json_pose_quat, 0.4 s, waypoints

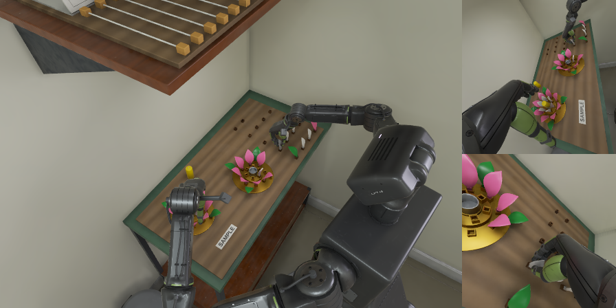R 544 -344 59, -21 -5 -98, 96 16 -22, 4, tips 15 36 125, 24 55 126, 6 55 126, -10 40 66, -22 39 59. L 461 202 311, 0 0 -100, -70 72 0, 96, tips 15 12 123, 21 -106 124, 4 -106 125, -13 -107 122, -28 -104 102. Base. Camera 15 488 1192, 45 -44 -78, -73 -68 -4
{"right": {"position": [0.544, -0.344, 0.059], "rotation": [0.065, -0.644, -0.757, 0.088], "gripper": 0.004, "thumb": [0.015, 0.036, 0.125], "index": [0.024, 0.055, 0.126], "middle": [0.006, 0.055, 0.126], "ring": [-0.010, 0.040, 0.066], "little": [-0.022, 0.039, 0.059]}, "left": {"position": [0.461, 0.202, 0.311], "rotation": [0.001, 0.377, -0.926, -0.001], "gripper": 0.096, "thumb": [0.015, 0.012, 0.123], "index": [0.021, -0.106, 0.124], "middle": [0.004, -0.106, 0.125], "ring": [-0.013, -0.107, 0.122], "little": [-0.028, -0.104, 0.102]}, "base": [0.000, 0.000, 0.000]}

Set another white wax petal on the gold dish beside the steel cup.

{"right": {"position": [0.544, -0.344, 0.064], "rotation": [0.068, -0.644, -0.757, 0.084], "gripper": 0.000, "thumb": [0.017, 0.055, 0.119], "index": [0.022, 0.049, 0.123], "middle": [0.005, 0.046, 0.122], "ring": [-0.010, 0.040, 0.064], "little": [-0.021, 0.039, 0.056]}, "left": {"position": [0.461, 0.201, 0.311]}}
